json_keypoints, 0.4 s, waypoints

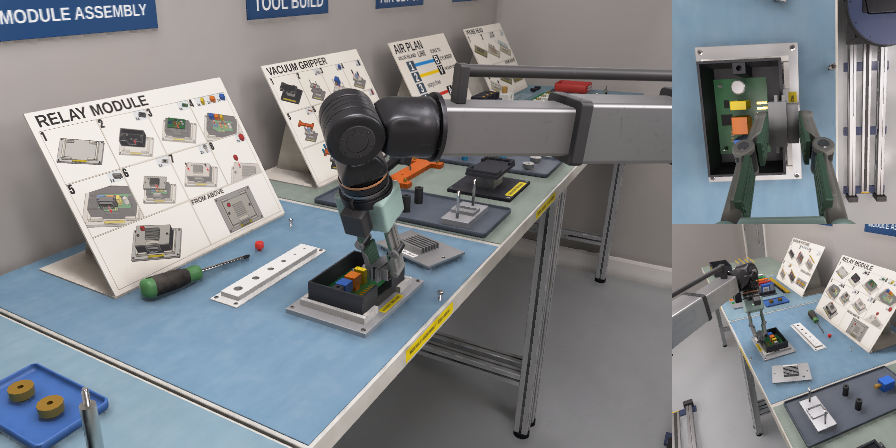R 483 -549 75, -39 0 -92, 1 100 0, 27. Camera 1189 -180 446, -78 -50 -37, -53 85 -1
{"arm": {"points": [530.0, -549.5, 185.3, 482.7, -572.7, 74.9, 483.0, -525.6, 74.9]}}

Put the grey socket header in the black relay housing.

{"arm": {"points": [529.4, -547.7, 179.1, 482.3, -558.0, 68.8, 482.2, -537.6, 68.8]}}
